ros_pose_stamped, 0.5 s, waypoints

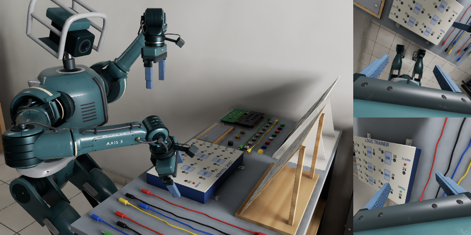R 500 -197 91, 16 45 -88, 19 -89 -42, 110. L 352 25 317, 0 0 -100, 0 -100 0, 110. Base. Camera 742 -1000 600, -27 89 -36, 96 30 0
right_pose: {position: {x: 0.4996, y: -0.1969, z: 0.0914}, orientation: {x: -0.966, y: -0.075, z: -0.102, w: 0.227}}
right_gripper: {position: 0.1100}
left_pose: {position: {x: 0.3517, y: 0.0251, z: 0.3174}, orientation: {x: -1.000, y: 0.000, z: 0.000, w: 0.000}}
left_gripper: {position: 0.1100}
base: {forward: 0.0000, left: 0.0000, turn_left: 0.000}

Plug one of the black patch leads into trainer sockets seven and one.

right_pose: {position: {x: 0.4304, y: -0.2115, z: 0.1108}, orientation: {x: -0.979, y: 0.047, z: 0.141, w: 0.140}}
left_pose: {position: {x: 0.3515, y: 0.0250, z: 0.3184}, orientation: {x: -1.000, y: 0.000, z: 0.000, w: 0.000}}
base: {forward: -0.0005, left: 0.0003, turn_left: 0.000}
